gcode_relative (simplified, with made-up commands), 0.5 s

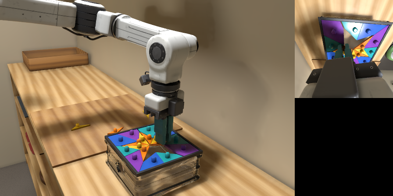R 765 -290 105, 0 0 -100, -97 -23 0, 10. Base. Camera 422 -757 440, 49 79 -37, 85 -52 2

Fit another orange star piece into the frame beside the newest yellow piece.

G91 G1 X-0.6 Y-0.1 Z-1.7 A0.0 B0.0 C0.0 S22.5
